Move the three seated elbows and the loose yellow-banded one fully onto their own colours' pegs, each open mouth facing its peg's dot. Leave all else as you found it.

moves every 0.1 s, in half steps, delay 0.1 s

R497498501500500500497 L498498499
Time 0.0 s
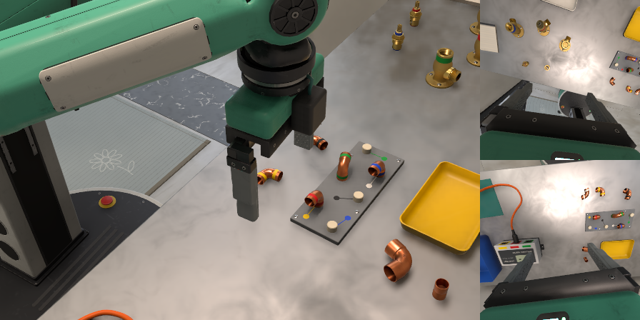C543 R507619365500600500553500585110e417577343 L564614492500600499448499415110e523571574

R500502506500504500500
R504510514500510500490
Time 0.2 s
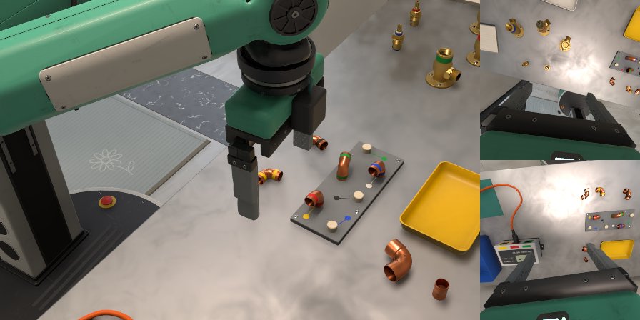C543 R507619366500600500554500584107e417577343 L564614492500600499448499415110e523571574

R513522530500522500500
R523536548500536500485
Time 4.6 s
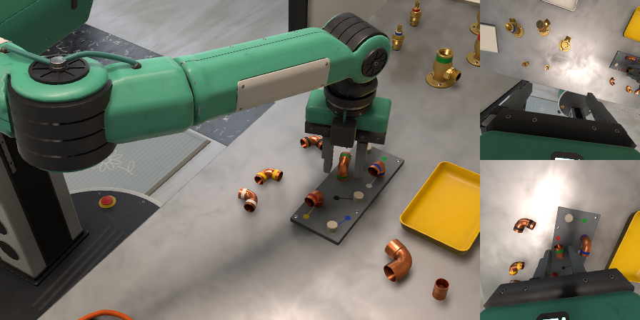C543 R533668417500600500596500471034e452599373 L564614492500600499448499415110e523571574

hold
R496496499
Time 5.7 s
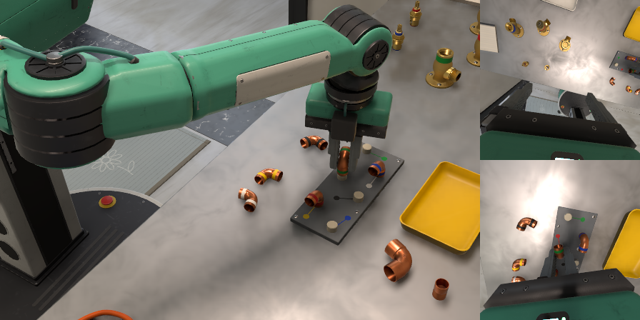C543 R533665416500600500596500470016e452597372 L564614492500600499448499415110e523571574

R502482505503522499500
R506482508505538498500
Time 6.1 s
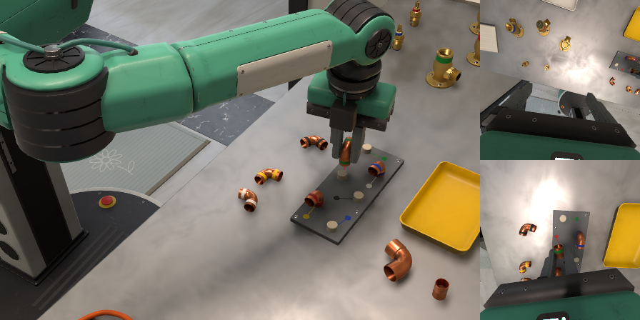C543 R535661418501600502589500455016e452595373 L564614492500600499448499415110e523571574

R514496520507580492500
R514498520505584491500
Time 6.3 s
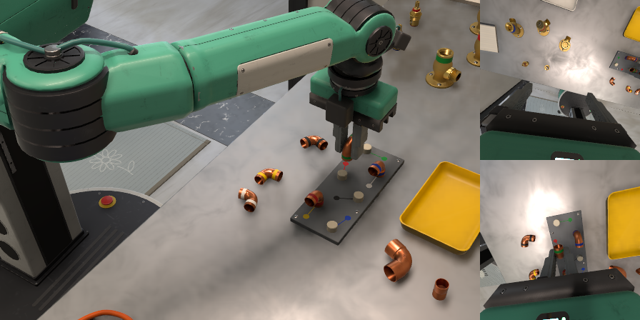C543 R537661420505600505568500427016e452595373 L564614492500600499448499415110e523571574

R514500520504584489500
R514500520504584489500
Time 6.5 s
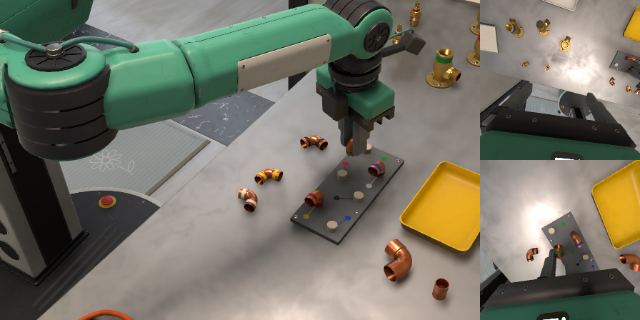C543 R538661422510599504542500409016e453595374 L564614492500600499448499415110e523571574

R514500520502586488500
R514500520500584489500
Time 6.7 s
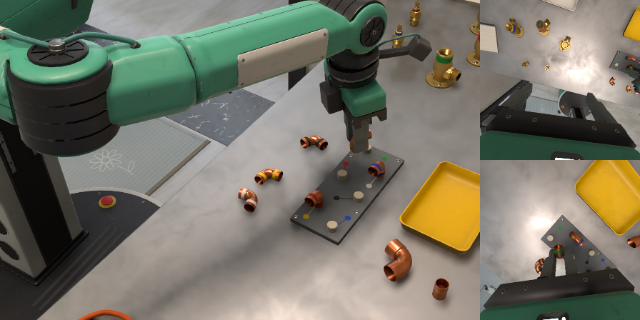C543 R540661424514599503518500402016e453595374 L564614492500600499448499415110e523571574

R513500517499578491500
R510500514499566491500
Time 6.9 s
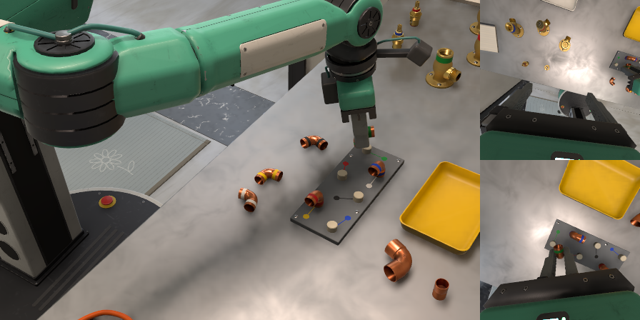C543 R542661426518598497486500401016e455593377 L564614492500600499448499415110e523571574

R507500511496552492500
R504500508498538495500
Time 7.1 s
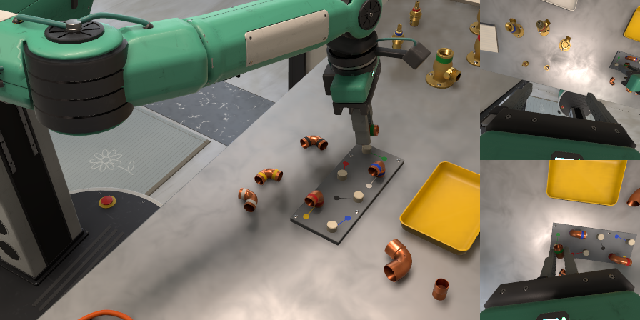C543 R544662428520598491457500410016e457592382 L564614492500600499448499415110e523571574

R501502504499526497500
R501502503499518497500
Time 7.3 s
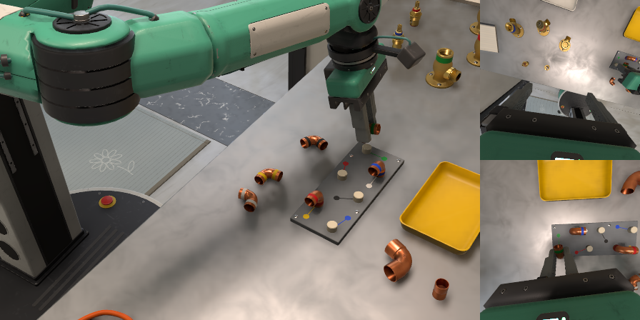C543 R544662429520597488448500415016e458592383 L564614492500600499448499415110e523571574

R499502502499512497500
hold
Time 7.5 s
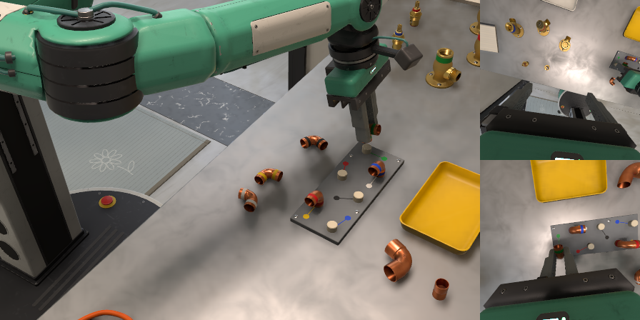C543 R545662429520597486442500419016e458592384 L564614492500600499448499415110e523571574

hold
R498498499500500500500
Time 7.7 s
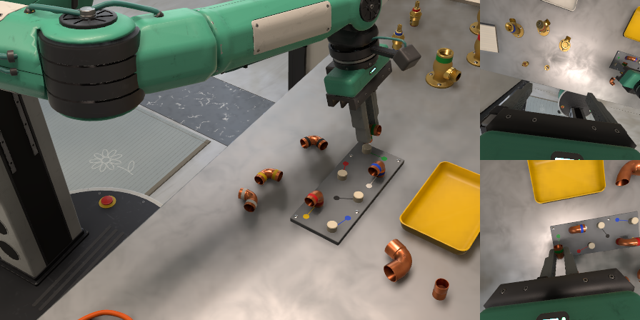C543 R545663430520597485440500420016e459593385 L564614492500600499448499415110e523571574

hold
hold
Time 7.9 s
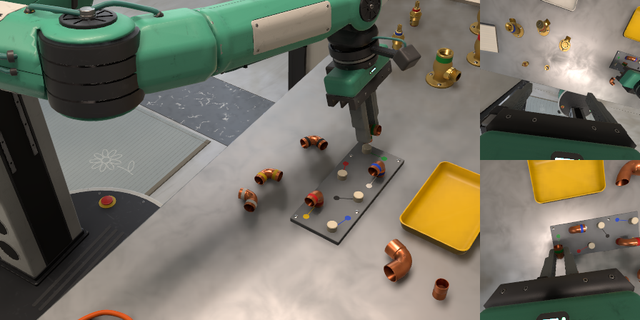C543 R545663429520597485440500420016e459593385 L564614492500600499448499415110e523571574

hold
R496506501502500501500
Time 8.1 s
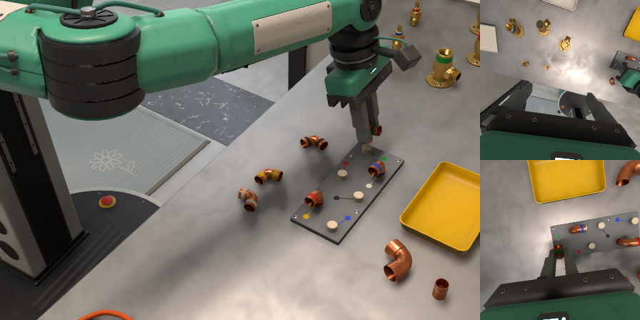C543 R545663430520597485440500420016e459593385 L564614492500600499448499415110e523571574

R496514499
R499512497
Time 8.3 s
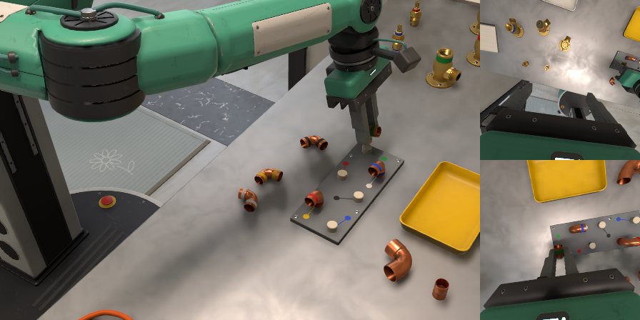C543 R545664430519597486440500420016e459594385 L564614492500600499448499415110e523571574

R501506498
R501504498503502503500
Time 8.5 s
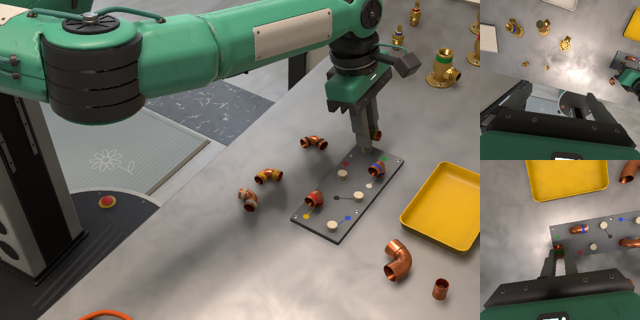C543 R545665429519597486440500420016e459594385 L564614492500600499448499415110e523571574

R501502498506502508500
R501504496512500515500
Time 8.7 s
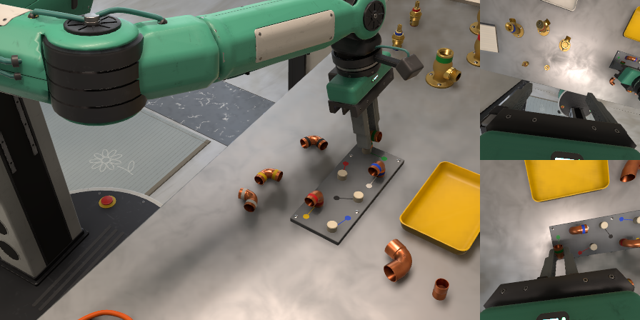C543 R545665429517598487439500421016e459595385 L564614492500600499448499415110e523571574

R501506498518500521500
R499508497516500520500 L498498499
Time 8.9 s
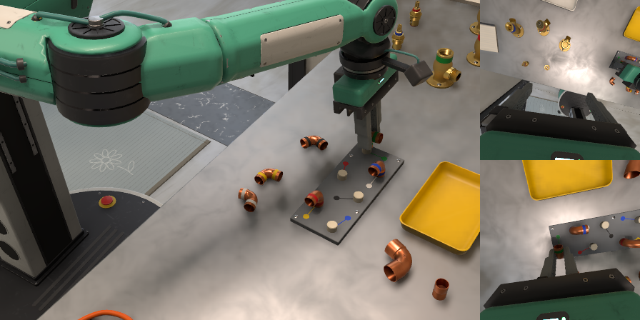C543 R545666429510599493439500421016e460596387 L564614492500600499448499415110e523571574

R498508499512500515500
R498506499506500506500
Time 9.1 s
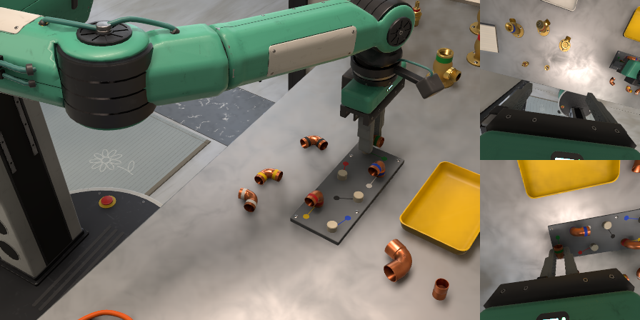C543 R545667429502600499439500421016e461599389 L564614492500600499448499415110e523571574

R498506499
R498504499500500500500
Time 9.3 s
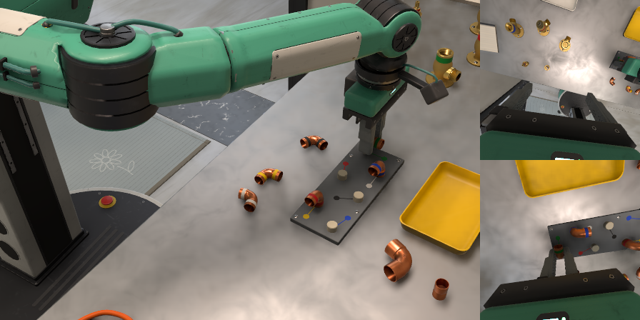C543 R545668429500600500439500421016e461600390 L564614492500600499448499415110e523571574

hold
hold
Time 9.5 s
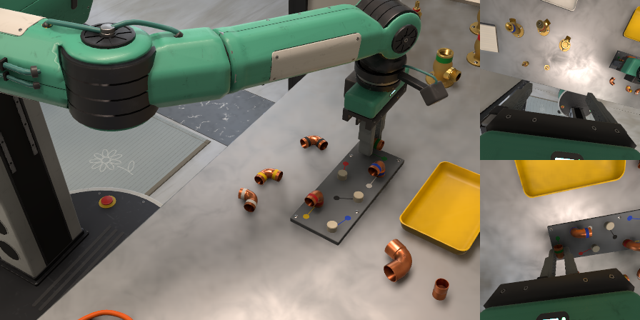C543 R545668429500600500439500421016e461601390 L564614492500600499448499415110e523571574

R498498499500500500517
R498496499
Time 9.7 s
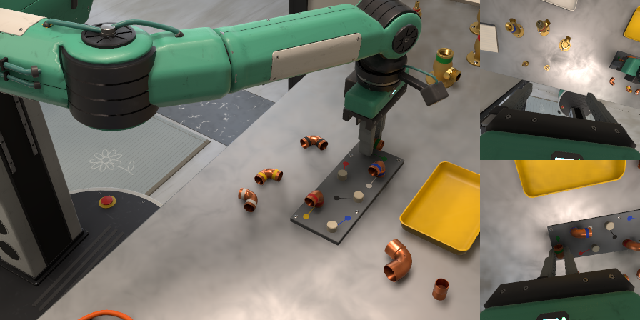C543 R545668429500600500439500421018e461601390 L564614492500600499448499415110e523571574

hold
hold
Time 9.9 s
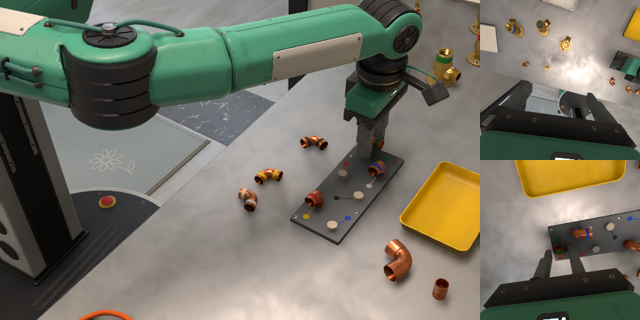C543 R546668429499600500439500421033e461601391 L564614492500600499448499415110e523571574

hold
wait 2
R496486499
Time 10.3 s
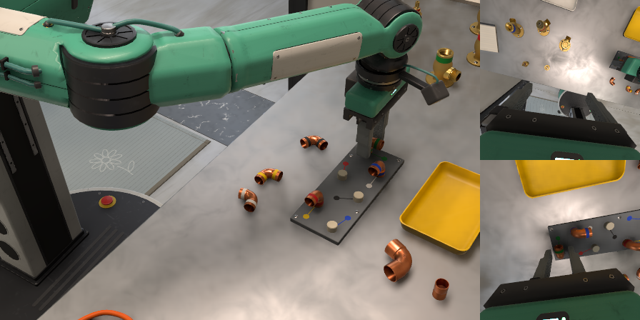C543 R546668429500600500439500421033e461601391 L564614492500600499448499415110e523571574

R496474499501498498500
R493460495501492498500
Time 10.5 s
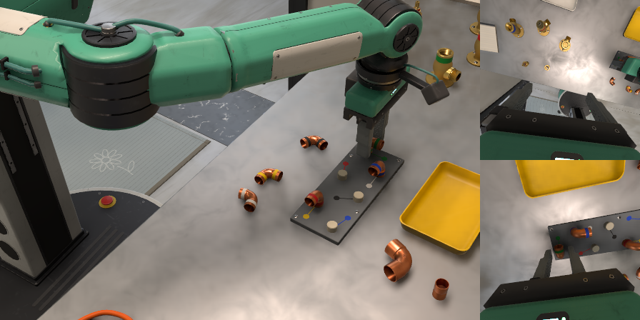C543 R546666429500600500439500420033e461599390 L564614492500600499448499415110e523571574

R487450489500484500500
R478454478500464500500
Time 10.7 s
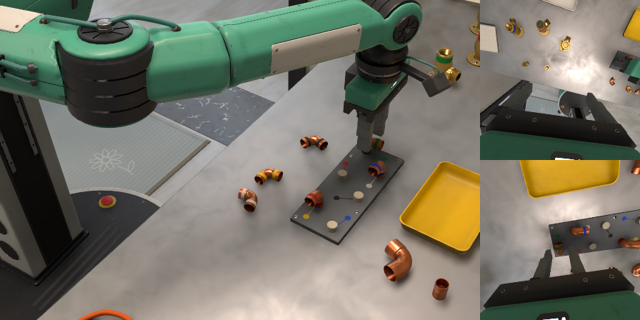C543 R545663429500600501441501419033e461598389 L564614492500600499448499415110e523571574

R470468466500444500500
R460486452500426500500
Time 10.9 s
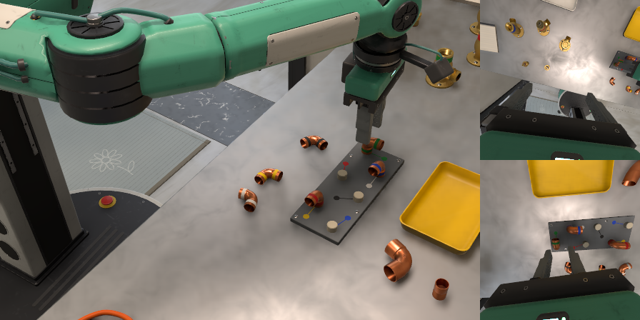C543 R542657426500600500457500410033e458594383 L564614492500600499448499415110e523571574

R451500447502412501500e469494443
R450506444502406501500e464498441
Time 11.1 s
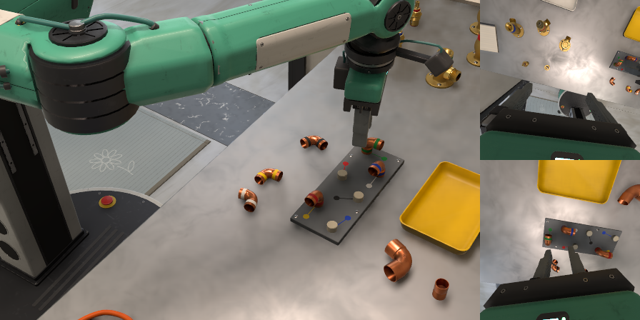C543 R539656422500600500478500403033e456594379 L564614492500600499448499415110e523571574

R450504444500406500500e461506442
R451504445500408500500
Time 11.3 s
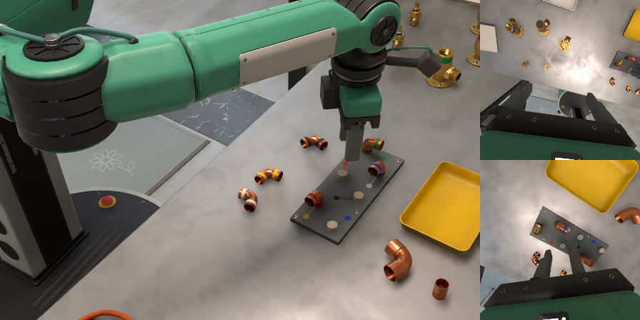C543 R534657416500600501514501401033e451593372 L564614492500600499448499415110e523572574

R453506447500414500500
R461508459499430502500
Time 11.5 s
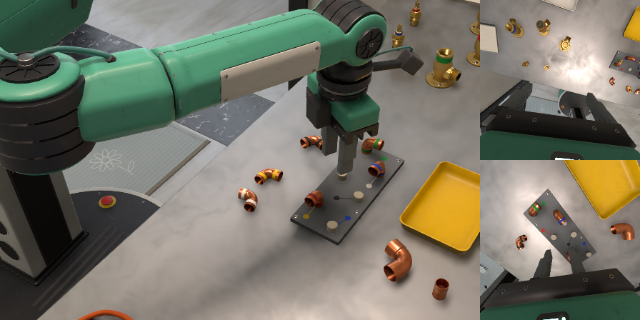C543 R529658409500600500547500412033e447594365 L564613492500600499448499415110e523571574

R471508469499448502500
R483506481500468500500
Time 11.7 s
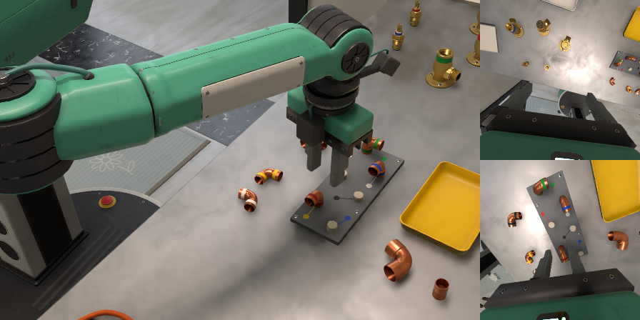C543 R524659405500600500570500428033e443594361 L564614492500600499448499415110e523571574

R490504492500486500500
R494500498500496500500
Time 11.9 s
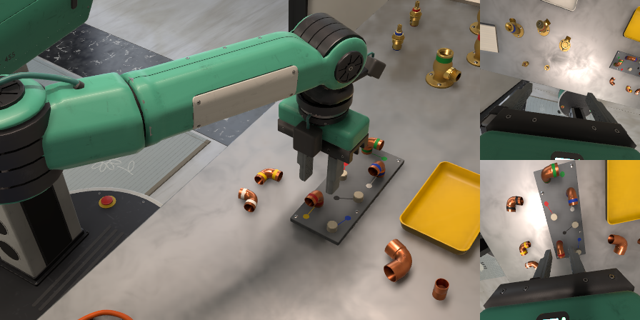C543 R523660402500600500579500439033e441595359 L564614492500600499448499415110e523571574

hold
R498498499
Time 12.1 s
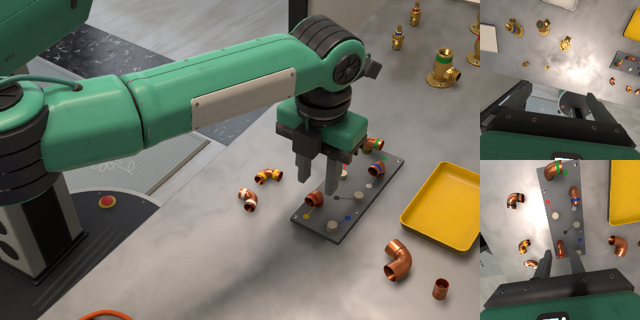C543 R522660402500600500580500440033e441595359 L564614492500600499448499415110e523571574

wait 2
R498506499
R496516499
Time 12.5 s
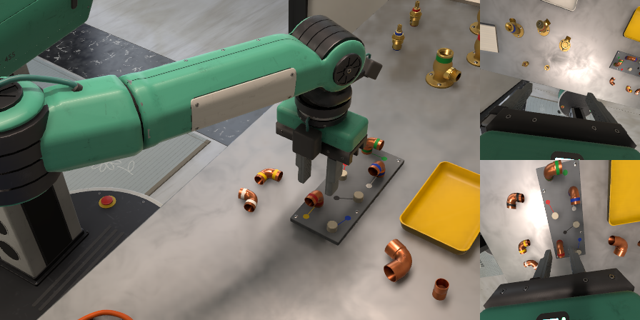C543 R522660402500600500580500440033e441595359 L564614492500600499448499415110e523571574

R496526499
R498530499
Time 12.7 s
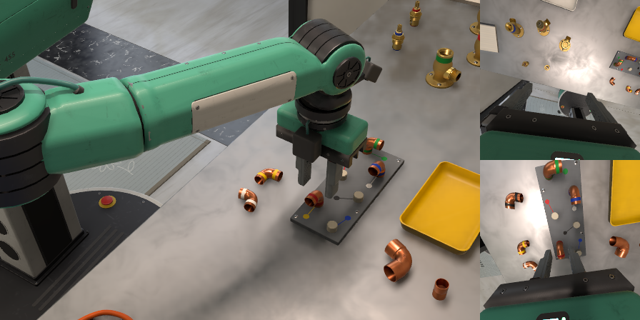C543 R522662402500600500580500440033e441596359 L564614492500600499448499415110e523571574

R497526501
R496516501
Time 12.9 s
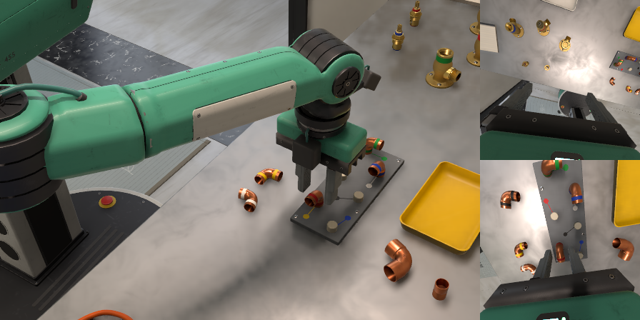C543 R522666402500600500580500439033e441598359 L564614492500600499448499415110e523571574

R496506499
hold
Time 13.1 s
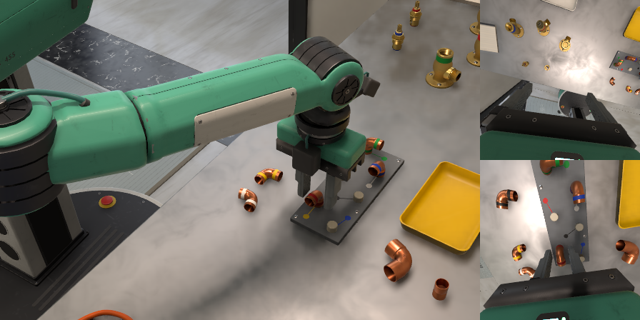C543 R522668402499600500580500440033e441599359 L564614492500600499448499415110e523571574

hold
R498498499500500500467
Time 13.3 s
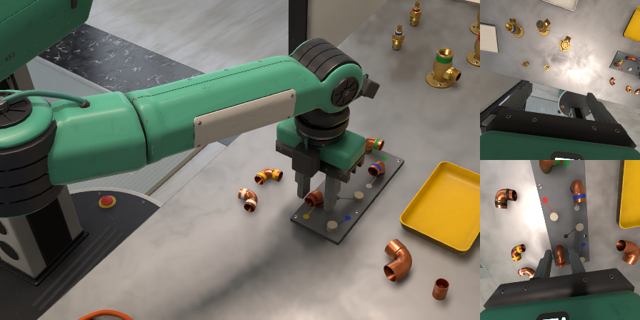C543 R522668402500600500580500440033e441599359 L564614492500600499448499415110e523571574

hold
hold
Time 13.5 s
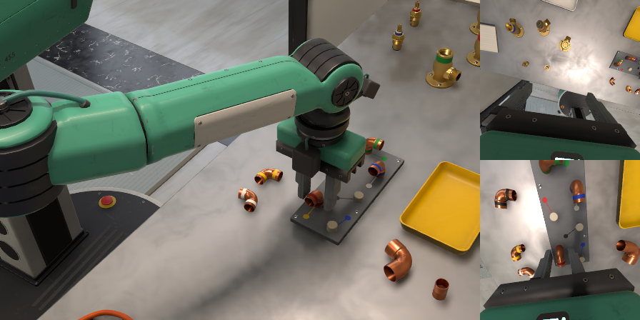C543 R522668402499600500580500439021e441599359 L564614492500600499448499415110e523571574

hold
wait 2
R497494501
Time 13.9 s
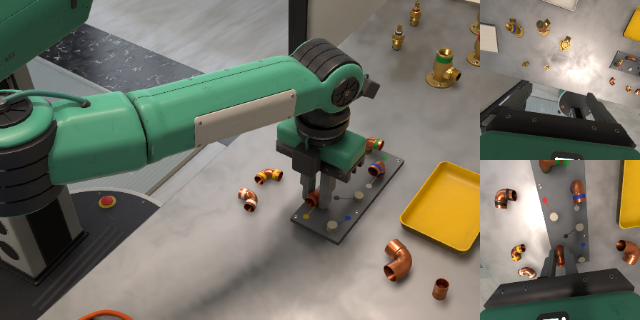C543 R522668402499600500580501440016e441599359 L564614492500600499448499415110e523571574

R497488501
R498480499
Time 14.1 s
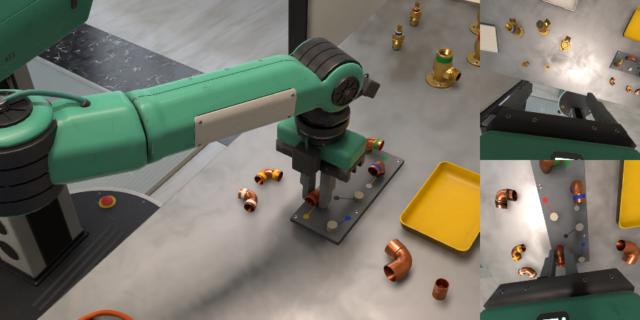C543 R522668402499600500580500439016e441599359 L564614492500600499448499415110e523571574

R498474499
R497476501500504500500
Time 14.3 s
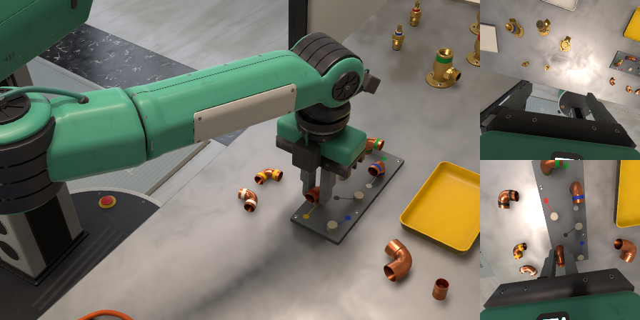C543 R522665402499600500580501440016e441598359 L564614492500600499448499415110e523571574

R497482501500512500500
R501484504497526501500
